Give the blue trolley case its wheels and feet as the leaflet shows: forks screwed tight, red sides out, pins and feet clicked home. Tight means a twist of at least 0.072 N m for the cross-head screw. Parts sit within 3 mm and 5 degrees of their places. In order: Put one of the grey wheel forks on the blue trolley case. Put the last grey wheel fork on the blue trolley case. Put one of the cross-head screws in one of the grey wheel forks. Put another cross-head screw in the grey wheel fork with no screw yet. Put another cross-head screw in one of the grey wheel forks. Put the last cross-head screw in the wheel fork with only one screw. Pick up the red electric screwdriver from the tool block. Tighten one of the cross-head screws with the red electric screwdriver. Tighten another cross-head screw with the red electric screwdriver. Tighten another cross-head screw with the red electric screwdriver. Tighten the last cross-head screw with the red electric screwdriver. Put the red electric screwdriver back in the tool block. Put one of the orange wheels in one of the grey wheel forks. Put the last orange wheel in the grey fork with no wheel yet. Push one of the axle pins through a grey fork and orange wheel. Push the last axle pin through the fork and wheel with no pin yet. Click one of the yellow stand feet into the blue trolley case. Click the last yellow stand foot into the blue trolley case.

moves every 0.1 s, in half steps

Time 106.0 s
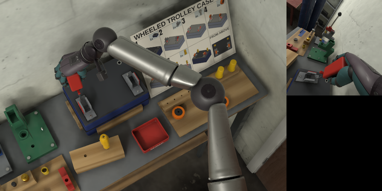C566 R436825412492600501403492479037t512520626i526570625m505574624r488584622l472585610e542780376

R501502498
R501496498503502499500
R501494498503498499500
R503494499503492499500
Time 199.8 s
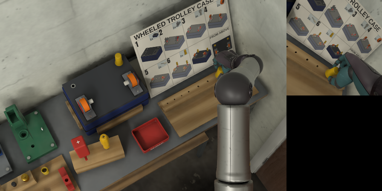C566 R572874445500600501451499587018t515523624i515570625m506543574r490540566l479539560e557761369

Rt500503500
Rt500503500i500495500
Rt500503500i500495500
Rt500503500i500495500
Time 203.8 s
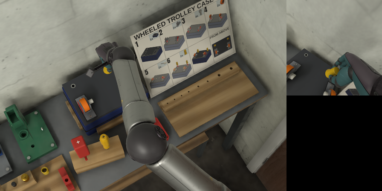C566 R460833431500600500451500587011t515528624i516563625m506545563r490543556l478541551e498748329

R369508479e438566484
R372518478e441572490
R377532481
R394548484e446588497
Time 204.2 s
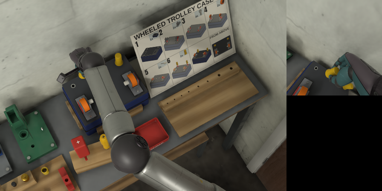C566 R438837428500600500451500587011t515528624i516563625m506545563r490543556l478541551e487760326

R416562487e453590501
R446560490
R473550494
R493528496
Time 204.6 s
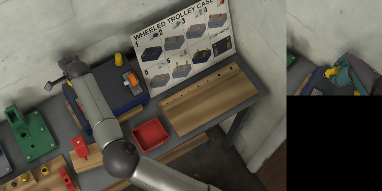C566 R428847426500600500451500587011t515528624i516563625m506545563r490543556l478541551e481772326

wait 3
R503498499
hold
R503504499
R504514497499500497500
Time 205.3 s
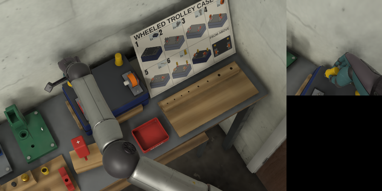C566 R428849426500600501451499587011t515528624i516563625m506545563r490543556l478541551e481773326

R504524497
R504528497
R503522499
hold
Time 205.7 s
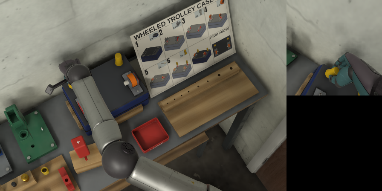C566 R428853426501600500451500587011t515528624i516563625m506545563r490543556l478541551e480776327

hold
hold
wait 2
R504498497
R505498498
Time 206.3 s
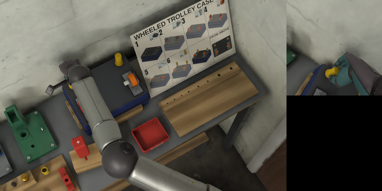C566 R428854426501600500451500587011t515528624i516563625m506545563r490543556l478541551e480776327

hold
hold
Rt501512497i501490498
hold
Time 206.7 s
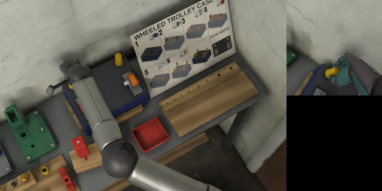C566 R428854426501600500451500587011t515528624i515563626m506545563r490543556l478541551e480776327

hold
R502508497t501519494i503481493m500500501r500500501l500500501
R502520497t503529488i506470486
R504530497t503532487i506468485
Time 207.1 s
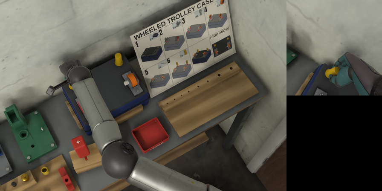C566 R428855426501600501451500587009t515529624i515562625m506544563r490543556l478541551e480777327

R504534497t503533486i506468485
R505542498m500501499r500500499l500500499
R505550498t503532487i506468485
R505550498
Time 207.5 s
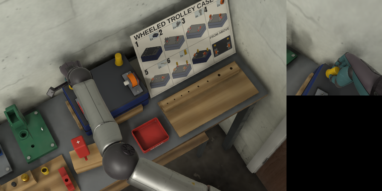C566 R428856426500600502451498587009t515529623i515562625m506545563r490543556l478541551e480778327

hold
hold
R505532498
R505518498
R505504498
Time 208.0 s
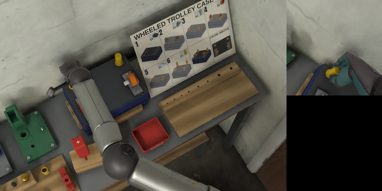C566 R428856426500600501451499587010t515529624i515561625m506545563r490543556l478541551e480778327

R505492498
R505490498
hold
hold
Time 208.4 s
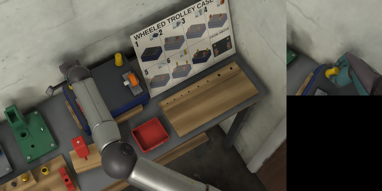C566 R428855426501600500451500587010t515528624i515561625m506545562r490543556l478541551e480777327

hold
Rt501517495i503483494
Rt500499500i500499500
Rt500498500i500502500
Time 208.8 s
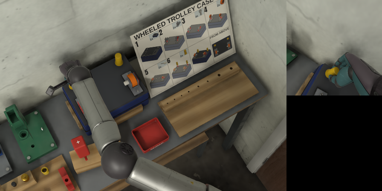C566 R428855426501600500451500587012t516527624i515563626m506545563r490543556l478541551e480777326

Rt500496500i500504500
Rt500491500i500509500m500500502r500499502l500499501
Ri500510499m500498506r500497503l501498505
Rt500496500i500507500m500498507r500498506l501499504
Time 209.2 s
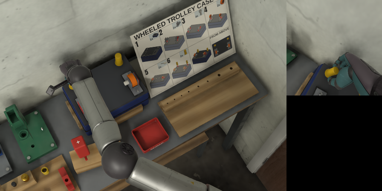C566 R428854426501600500451500587024t516519624i515572625m506544566r490541558l478540553e480777327

Rm500498508r500499504l501498504
Rm500500506r500500503l501499504
Ri500499500r500500502
R504486497r500500502l500501503
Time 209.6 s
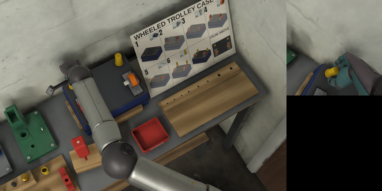C566 R428854426501600500451500587024t516520624i515574625m506543573r490540562l479539558e480777327

R504468497m500500501r500500502l500500502
R506442494r500500502
R507422488r500500502l500500501e509458484
R516414472r500500502e510440469
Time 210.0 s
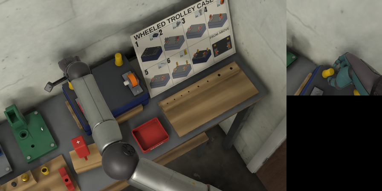C566 R429845425501600500451500587023t516520624i515573625m506543574r490540565l479539560e480773325

R529418452e512426450
R540430433e516420431
R547436421
R550442416
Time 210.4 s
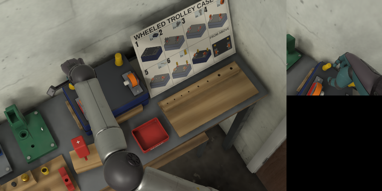C566 R435833414501600501451500587023t516520624i515573625m506543574r490540566l478539560e483759314

R550444416e521436413
R543450423e518452419
R537458438e517466434
R526470457
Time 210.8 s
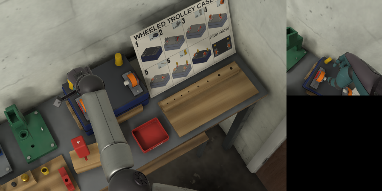C566 R442825402501600501451500587023t516520624i515573625m506543574r490540566l478539560e487749301

R515484477
hold
hold
hold
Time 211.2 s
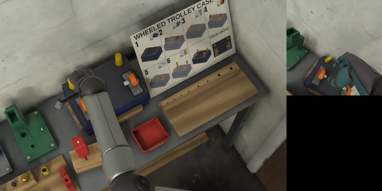C566 R443823400501600500451500587023t516520624i515573625m506543574r490540566l478539560e488747298

hold
hold
hold
hold
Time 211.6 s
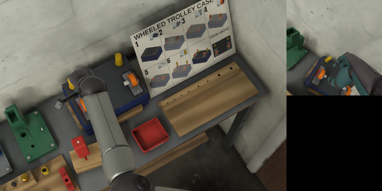C566 R443823400501600500451500587023t516520624i515573625m506543574r490540566l478539560e488747298

hold
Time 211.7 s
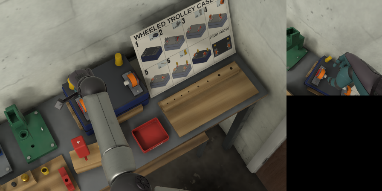C566 R443823400501600500451500587023t516520624i515573625m506543574r490540566l478539560e488747298

hold
R504498497
done
